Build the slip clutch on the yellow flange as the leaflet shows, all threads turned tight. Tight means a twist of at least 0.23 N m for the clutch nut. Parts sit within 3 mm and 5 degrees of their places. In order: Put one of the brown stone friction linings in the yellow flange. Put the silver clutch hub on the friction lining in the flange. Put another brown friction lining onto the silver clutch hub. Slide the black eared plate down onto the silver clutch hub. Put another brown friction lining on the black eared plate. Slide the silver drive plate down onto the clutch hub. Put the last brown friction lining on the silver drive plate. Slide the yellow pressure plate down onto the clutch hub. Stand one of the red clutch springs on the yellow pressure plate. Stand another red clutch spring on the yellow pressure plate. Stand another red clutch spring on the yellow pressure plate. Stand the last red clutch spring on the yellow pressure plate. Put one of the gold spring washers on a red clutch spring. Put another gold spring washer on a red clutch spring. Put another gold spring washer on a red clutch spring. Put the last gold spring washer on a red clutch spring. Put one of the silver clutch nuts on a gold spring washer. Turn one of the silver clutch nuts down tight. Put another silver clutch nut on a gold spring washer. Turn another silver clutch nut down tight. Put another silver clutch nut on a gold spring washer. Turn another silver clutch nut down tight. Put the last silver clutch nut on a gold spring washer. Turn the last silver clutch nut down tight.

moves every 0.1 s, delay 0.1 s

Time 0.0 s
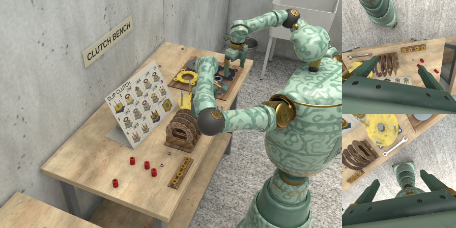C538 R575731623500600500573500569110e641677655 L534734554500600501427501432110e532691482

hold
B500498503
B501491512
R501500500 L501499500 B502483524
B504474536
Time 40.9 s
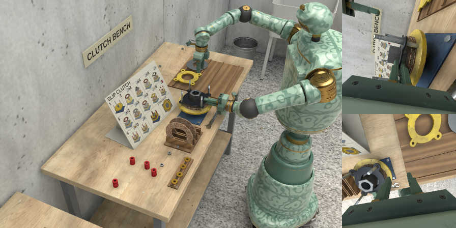C538 R540769690500600500545500589061e603701726 L543789645409505541505600499015e586742565

R508513551501513499500 L501500499500500500500
R509516550501516500500
R509518548501517500500 L503499498
R509519548500518500500 L509499496
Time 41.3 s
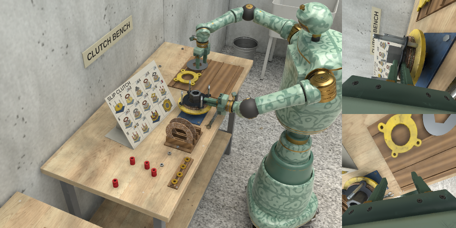C538 R544776712501600500563500577066e610705736 L543789644409506541506600499010e586742565

R509519548500518500500 L516499493
R509519547500518500500 L522498491
R510519547501518501500 L524496487e501503488
R510519547501518501500 L522492485
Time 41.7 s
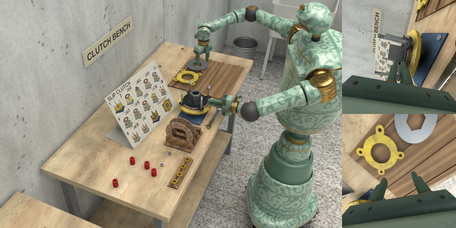C538 R547785732500600500582500558066e616710743 L551789641409506541506600499010e587744561

R509519548500518500500 L515487481501500500521
R508519549500519500500 L509482477502499498500
R508518547501518500500 L502483476505497495500
R508518546501518500500 L496489478509495492500
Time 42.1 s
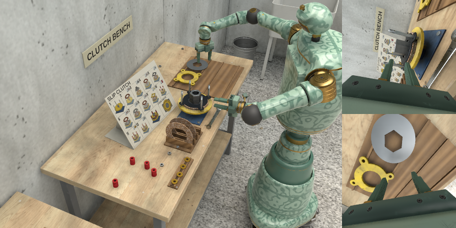C538 R551793753500600500594500533066e619716746 L555783632409508540509600502031e587741551

R508517544500516500500 L491494479511493490500
R507515539500514501500 L489496479512492488500
R505511528501511501500 L489497479512493488500
R503507518501507500500 L489497480512493488500
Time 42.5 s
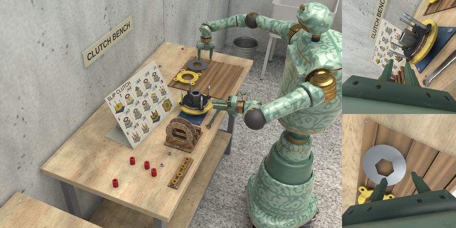C538 R554800769500600499599500513066e618722745 L551781623407517532524595521031e588739542

R502503509501503500500 L489497480512493488500
R501501503 L489497480512493488500
L490497480511493488500
R500499500 L491498481511493488500
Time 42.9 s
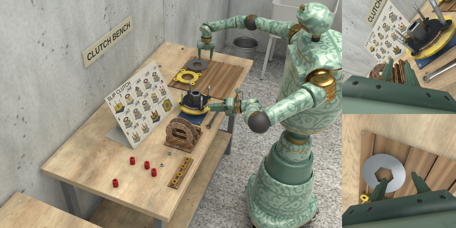C538 R554801771500600500600500510066e617723744 L546780614408529527538584539031e591736533

L490497481512493489500
L490497481512493489500e505487483
L490497481512493488500
L490497480511493487500
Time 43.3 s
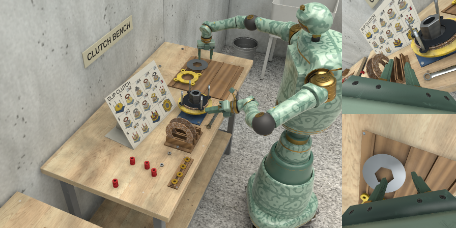C538 R554801771500600500599500510066e617723744 L542779606411540524546568557031e593731526

L491498480511493488500
L491497481511493488500
L490497481512493488500
L490497481512493488500
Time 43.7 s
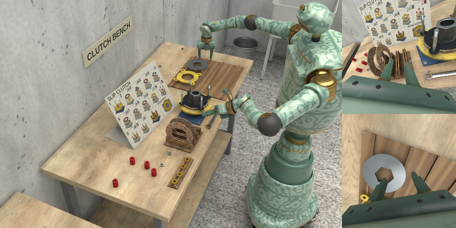C538 R554801771500600500599500510066e617723744 L538778598417551523550548572031e596726518

L491497481512493488500
L491497482511493488500
L491497482511493488500
L491496482512493488500
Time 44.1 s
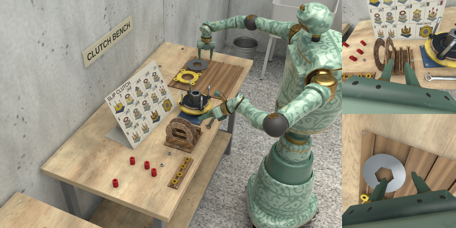C538 R554801771500600500599500510066e617723744 L533776591425561525549525584031e600721513

L491496482512493488500
L492496482511493488500
L494497485509495490500
L495497490507496494500
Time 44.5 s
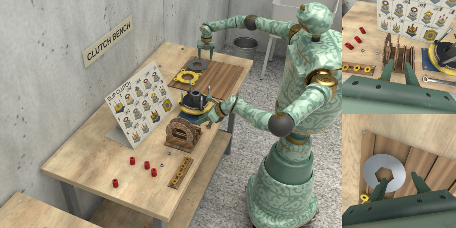C538 R554800771500600500599500510066e617723744 L530775584434569529543503590031e604717509

L497499495504498497500
L499499498
hold
hold
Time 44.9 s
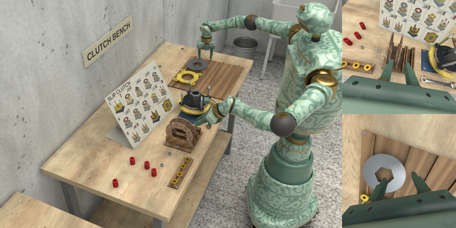C538 R554800771500600500599500510066e617723744 L529775582435570531542499591031e604717508

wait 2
R500503499 L498503501
R500508499 L496506502
R500514499500501500500 L492510504499500499500
R500517499 L489513505
R500516499 L488514505
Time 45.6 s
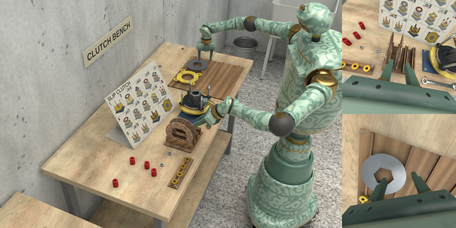C538 R554805771500600500600500509066e616727741 L526778584436570530542499591031e601718511

R500513499 L490512505
R501510499 L492509504
R501508500 L494506502
R501505500 L497503501
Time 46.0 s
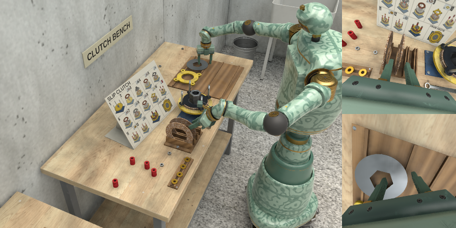C538 R554810771500600500600500509066e614730739 L522783586436571530541499591031e599721515

R500501500
hold
L501499500500499500470
hold
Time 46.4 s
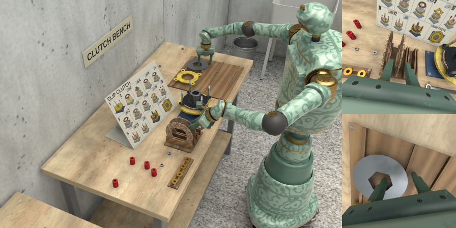C538 R554811771500600500600500509066e614731739 L521783586436570530541499591031e598721515

hold
hold
hold
hold
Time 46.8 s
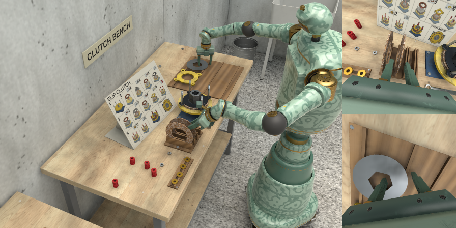C538 R554811771500600500600500509066e614731739 L521783586435570529541499591003e598721515

R500500500500500500460
R500500500500500500460
R501499500500500500460
R501499500500500500490
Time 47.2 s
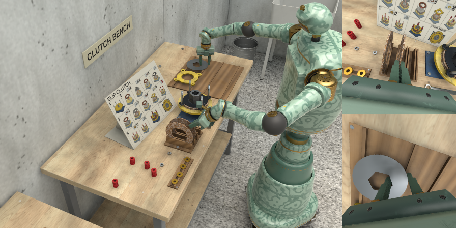C538 R554811771500600500600500509043e614731739 L521783586435570529541499591003e598721515

R500499500500500500490
R500499500500500500490
hold
hold
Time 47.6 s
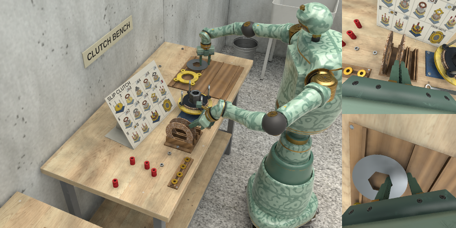C538 R554811771500600500600500509043e614731738 L521783586435571529541499591003e598721515

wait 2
R501494500 L500494500
R501487499 L501486500499501501500
R500475497 L501473500498501503500
R501466493500498501500 L502463500497502504500
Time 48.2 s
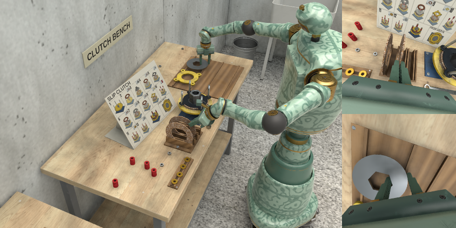C538 R554807770501600500600499509043e616727741 L521778586435570529541501591004e599718514

R502462482499496501500 L503461503495503506500
R504463471499494501500 L503464505492504508500
R506469461500491501500 L507477511491505510500
R506474454499490501500 L507487515490506512500
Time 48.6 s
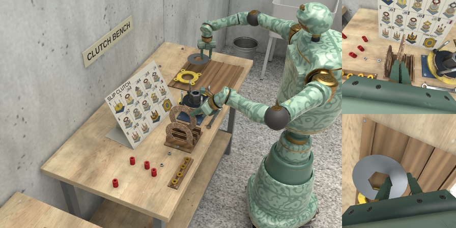C538 R555793759501600501598499518043e623715749 L523764589429566526546515588004e599712514

R506478452499490501500 L508493516489507513500
R506478451499489501500 L507493516488507513500
R507478451499489500500 L508492516489507512500
R507477451499489500500e500486499 L508492516489507512500e492500512
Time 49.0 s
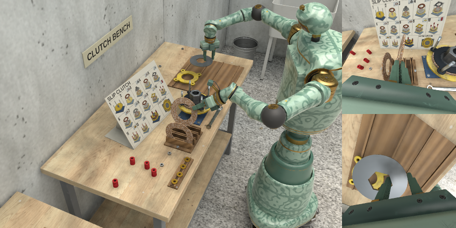C538 R558784739501600500594499533043e627710751 L526761596420556523549538578003e596714517

R507478452499489501500e498486497 L508493515489506513500e492500511
R506477451499489501500 L507493515489506513500
R507478452499490501500 L507494515489507512500
R506478452499490501500 L506493515488507512500
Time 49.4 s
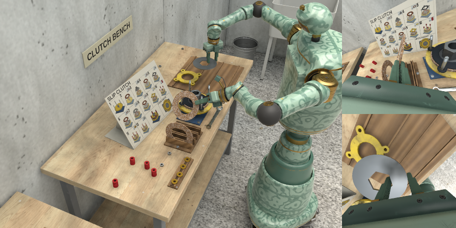C538 R561776720500600500588500547043e625705749 L529759602413544522547559566003e593714522

R506481457499491500500 L507494515488507513500
R504483464499492500500 L508495515489507513500
R503487476499494501500 L508497517489507512500
R502491485 L508498520489506512500
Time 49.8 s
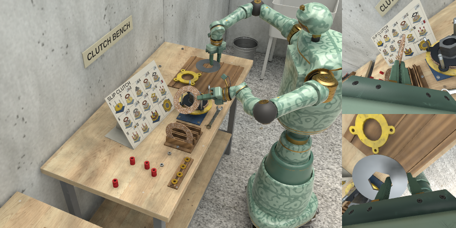C538 R563769705501600500582499557043e621701746 L532757609408532525540577550003e590716527

R502495493499499501500 L510501524489506513500
L511504527488507513500
L512507530488507512500
L513508532489507512500
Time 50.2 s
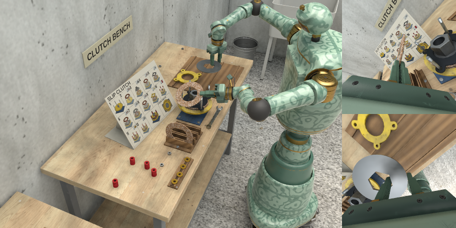C538 R563769703501600500581500558043e621701746 L536759620406519529528590532003e586720537

L513510532489507513500
L513509532488506513500e493511533
L513509533488506512500e494509534
L513509532489507512500e496508532
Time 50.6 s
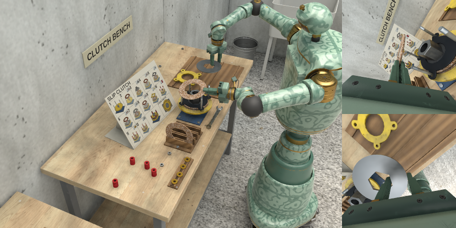C538 R563769703501600500581500558043e621701745 L541763634407508535513598514003e583726551

L511510527490506511500
L508511522492505509500
L505512513495503505500
L503511505
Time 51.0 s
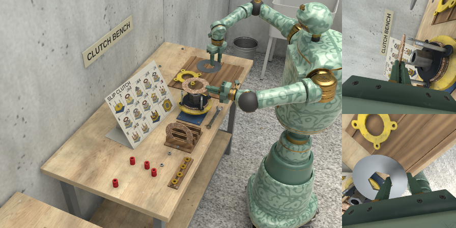C538 R563769703501600500581500558043e621701745 L544768643409500541501600501003e583729561

L502507501
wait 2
L501499499
L501499499500500501500
hold
